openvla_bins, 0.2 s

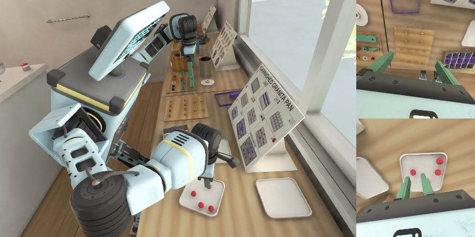R 106 217 677, 13 78 61, -24 62 -75, 27. L 72 -261 990, 14 79 60, -16 62 -77, 110. Base. Camera 659, -13 -79 -60

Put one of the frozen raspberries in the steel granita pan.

128 128 128 129 128 129 63 128 128 128 128 128 128 255 128 128 128
